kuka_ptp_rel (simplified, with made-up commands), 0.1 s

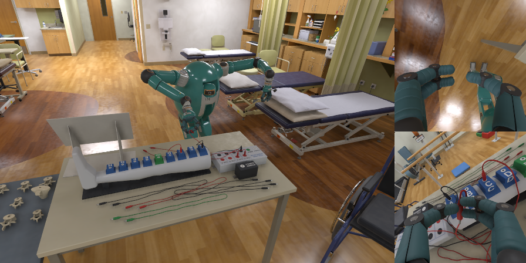R joints 86 106 -97 126 21 -57 -140, 495 -514 233, 76 -43 -49, -63 -69 -36, 2, tips 0 -11 129, 12 8 130, -12 9 130. L joints 84 85 -70 106 -82 85 -49, 443 342 196, 0 0 -100, 1 -100 0, 18, tips 0 18 129, 12 -17 131, -12 -17 131. Torso joints 473. Base. Camera 1408 -1298 912, -65 59 -49, 66 75 2

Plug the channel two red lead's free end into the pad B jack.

R: PTP_REL {A1 -0.31, A2 -4.65, A3 -0.17, A4 -0.48, A5 -2.03, A6 -8.71, A7 5.94}
R: GRIP(0.0)
L: GRIP(18.5)
